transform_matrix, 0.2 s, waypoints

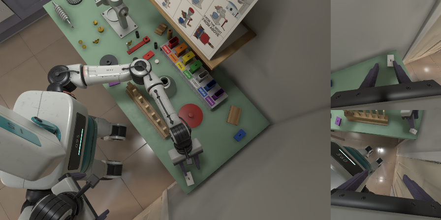R 250 -170 328, 0 0 -100, 64 -77 0, 128. L 592 -80 78, 28 -50 -82, -88 -48 0, 52. Camera 474 -51 1063, -1 23 -97, 100 6 0
right matrix: 0.766 0.643 0.001 0.250 0.643 -0.766 0.001 -0.170 0.001 -0.001 -1.000 0.328; gripper: 0.128
left matrix: 0.392 -0.878 0.276 0.592 -0.722 -0.479 -0.499 -0.080 0.570 -0.004 -0.822 0.078; gripper: 0.052

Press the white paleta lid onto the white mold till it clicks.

right matrix: 0.767 0.642 0.000 0.250 0.642 -0.767 0.002 -0.170 0.002 -0.002 -1.000 0.328
left matrix: 0.321 -0.920 0.227 0.591 -0.757 -0.393 -0.523 -0.114 0.570 -0.004 -0.822 0.068
